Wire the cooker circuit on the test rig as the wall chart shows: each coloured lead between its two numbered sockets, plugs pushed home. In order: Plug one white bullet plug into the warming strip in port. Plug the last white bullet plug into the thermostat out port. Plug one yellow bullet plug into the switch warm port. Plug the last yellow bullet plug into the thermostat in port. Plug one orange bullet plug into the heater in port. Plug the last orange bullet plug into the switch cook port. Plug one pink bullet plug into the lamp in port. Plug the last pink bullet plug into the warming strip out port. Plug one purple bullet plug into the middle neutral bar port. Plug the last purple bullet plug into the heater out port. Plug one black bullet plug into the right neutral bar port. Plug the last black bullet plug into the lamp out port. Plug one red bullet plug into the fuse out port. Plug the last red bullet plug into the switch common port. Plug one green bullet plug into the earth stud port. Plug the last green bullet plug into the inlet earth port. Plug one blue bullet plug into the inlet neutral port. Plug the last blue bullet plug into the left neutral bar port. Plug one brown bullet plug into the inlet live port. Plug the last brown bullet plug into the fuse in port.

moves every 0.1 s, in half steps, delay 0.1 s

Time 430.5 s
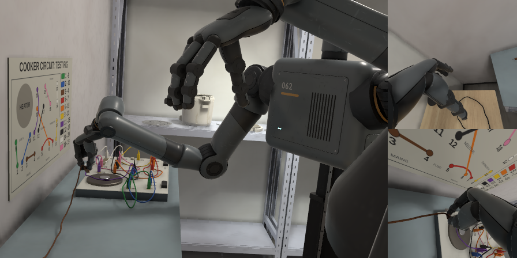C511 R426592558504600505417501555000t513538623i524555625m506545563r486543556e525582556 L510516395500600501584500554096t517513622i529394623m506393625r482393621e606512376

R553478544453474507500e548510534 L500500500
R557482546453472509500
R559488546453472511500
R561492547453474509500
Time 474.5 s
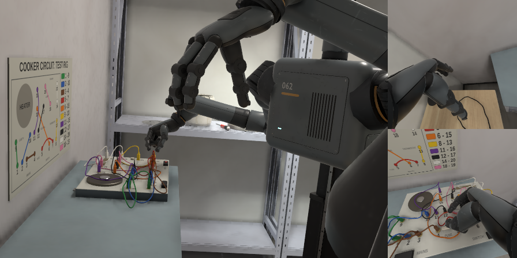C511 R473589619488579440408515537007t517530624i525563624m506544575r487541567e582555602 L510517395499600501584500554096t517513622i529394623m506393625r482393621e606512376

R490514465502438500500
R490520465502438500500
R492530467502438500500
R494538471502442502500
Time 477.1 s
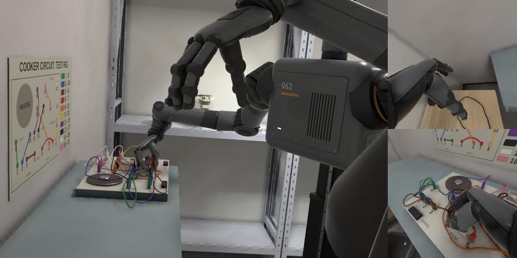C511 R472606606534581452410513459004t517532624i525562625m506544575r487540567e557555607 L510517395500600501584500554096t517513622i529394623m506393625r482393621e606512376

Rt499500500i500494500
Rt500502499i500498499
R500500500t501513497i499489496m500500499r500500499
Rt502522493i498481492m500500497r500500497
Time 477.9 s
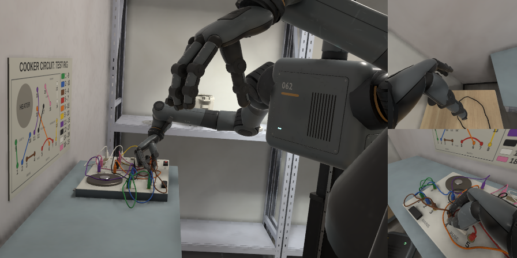C511 R472606606534581452410513459000t513537623i524555625m506544572r487541564e557555607 L510516395499600501584500554096t517513622i529394623m506393625r482393621e606512376

Rm500500497r500500497
hold
Rm500500497r500501497
Rt507527489i498475487m500500497
R500500498506500502500t508528488i498473486m500500497r500501498
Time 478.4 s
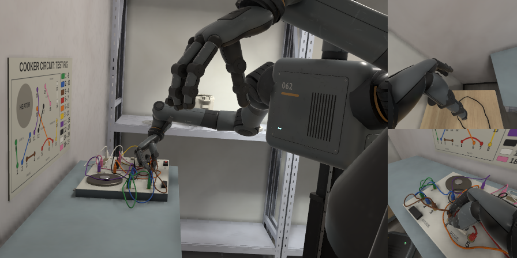C511 R472606606534581452410513459000t513537623i524555625m506544567r487541559e557555607 L510517395499600501584500554096t517513622i529394623m506393625r482393621e606512376

R500500494510500507500t508529487i498473485m500501498r500501498
R500504494508500507500m500501498
R500508496
R500512498500500500500
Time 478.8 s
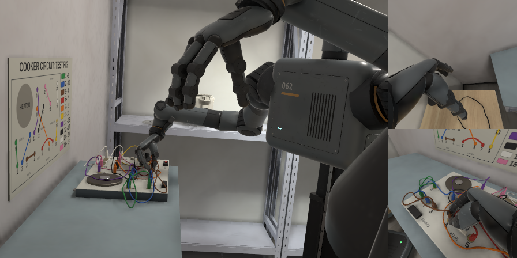C511 R472606606531584456409513460000t511538623i524555625m506545564r486542557e560555607 L510516395499600501584500554096t517513622i529394623m506393625r482393621e606512376

R500516498
R500518498
R500522498
R500522496
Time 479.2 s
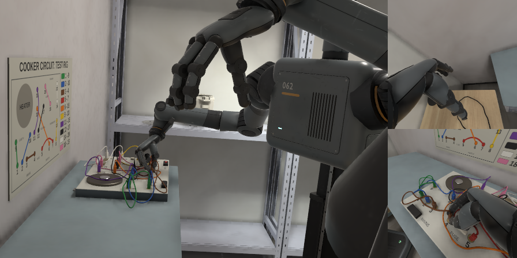C511 R472606606531585457409513460000t510539622i524554625m506545563r486543556e560555606 L510517395499600501584500554096t517513622i529394623m506393625r482393621e606512376

R502522496
R500518498
R500520498
hold
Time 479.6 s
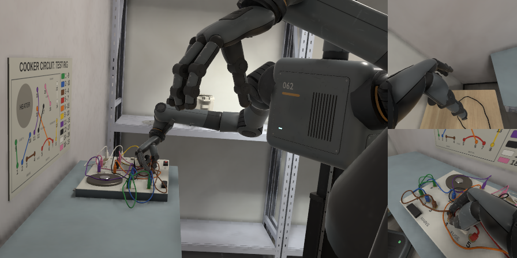C511 R472608606531585457409512460000t510539622i524554624m506545563r486543556e559556606 L511516395499600501584500554096t517513622i529394623m506393625r482393621e606512376

hold
R500516498
R500510498
R500504500
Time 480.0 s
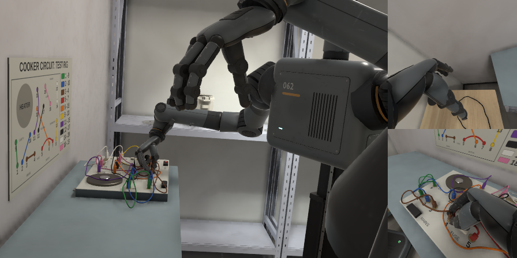C511 R472608606531585457409513460000t509539622i524554624m506545563r486543556e559556606 L511517394499600501584500554096t517513622i529394623m506393625r482393621e606512376

R498500500
hold
hold
R500500500500500500500
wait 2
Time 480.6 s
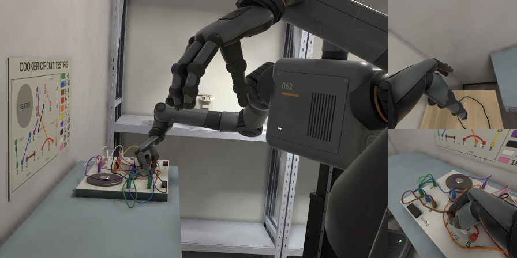C511 R472607606532585457410513460000t509539622i524554624m506545563r486543556e560556606 L510516395499600501584500554096t517513622i529394623m506393625r482393621e606512376

hold
R500500500500500500500
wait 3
Rt511527489
Rt510523491i498478489m500500501r500500501
R498500500498500502500t508507497i500493496m500499505r500499505
Rt505491501i501509500m500498508r500499505
Rt504487501i501513500m500500506r500498507
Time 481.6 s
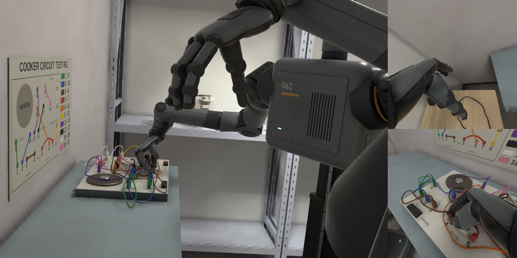C511 R472607606531585457409513460000t509538622i524554625m506545565r487542558e560556606 L510517395500600501584500554096t517513622i529394623m506393625r482393621e606512376

Rt505486501i501514501m500501506r500499506
Rt505492501i501508501m500500505
Rt503498500i500502500r500500502
Ri500499500m500500501
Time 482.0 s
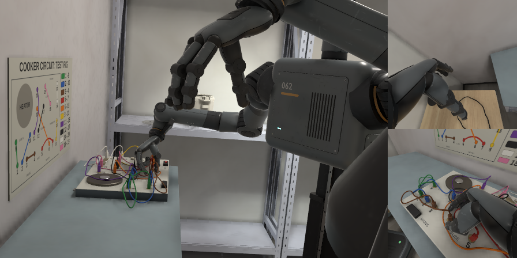C511 R472607606531585457409513460014t515525623i525568625m506544573r487540565e560556606 L510517395500600501584500554096t517513622i529394623m506393625r482393621e606512376

hold
Ri500499500
R500486500
R500464502
R501436508
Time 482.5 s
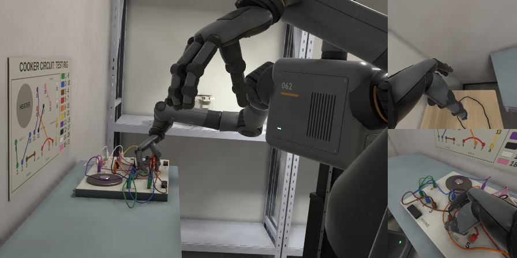C511 R472605606531585457409513459015t517525623i525568625m506544575r487540566e560556606 L510517395500600501584500554096t517513622i529394623m506393625r482393621e606512376

R503414510500500498500
R513402511504496506500
R525398514509490521500
R535406515511486535500
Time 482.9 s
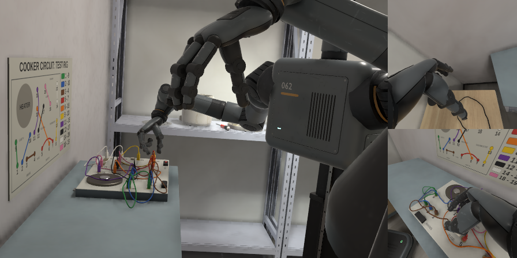C511 R474587608528587459410510458015t517525623i525568625m506544575r487540566e562551609 L510517395500600501584500554096t517513622i529394623m506393625r482393621e606512376

R541422513517482543500
R543436511523482546500
R541442511527482544500
R543446511531482542500
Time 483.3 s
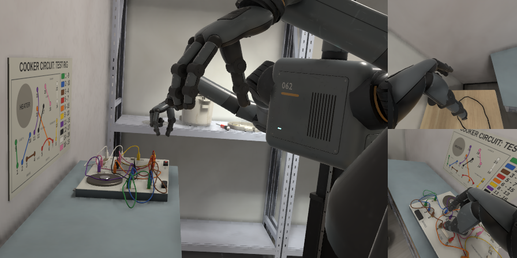C511 R481570612502597475416489447015t517525623i525568625m506544575r487540566e575551607 L510517395500600501584500554096t517513622i529394623m506393625r482393621e606512376

R545450511533484541500
R551450514535486539500e541534457
R557448518536488535500e533536454
R559448522532490528500
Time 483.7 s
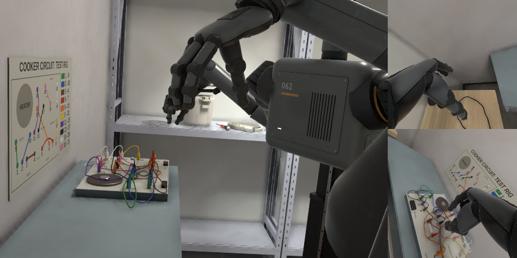C511 R491559616474596499428480434014t517525623i525568625m506544575r487540566e587556599 L510517395500600501584500554096t517513622i529394623m506393625r482393621e606512376

R558450524527492520500
R552456526517496511500
R542466523
R527478516500498500500
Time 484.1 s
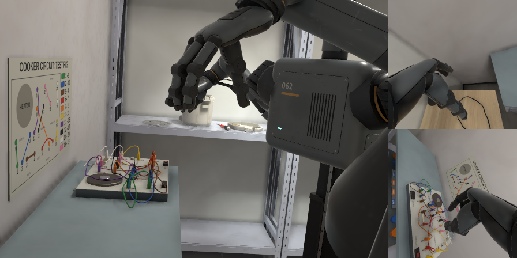C511 R502548622461591515433483428014t517525623i525568625m506544575r487540566e594558593 L510517395500600501584500554096t517513622i529394623m506393625r482393621e606512376

R512490507
R502498502500500500500
hold
hold
